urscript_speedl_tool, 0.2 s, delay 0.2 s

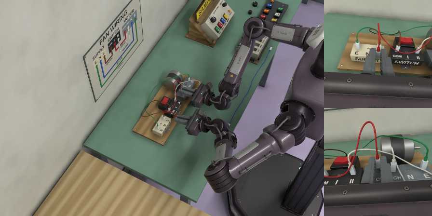R 63 1597 1177, -86 16 48, 48 0 88, 8. L 38 1564 995, -82 35 45, 48 0 88, 8. Base. Camera 1667, -2 83 56, 100 2 0

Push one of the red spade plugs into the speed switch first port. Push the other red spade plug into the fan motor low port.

speedl(in_tool([-0.015, 0.000, -0.002, 0.00, 0.00, 0.00]), a=5) # right
rq_move(254) # right
speedl(in_tool([0.000, 0.000, 0.000, 0.00, 0.00, 0.00]), a=5) # left
rq_move(254) # left
set_base([0.000, 0.000, 0.00])
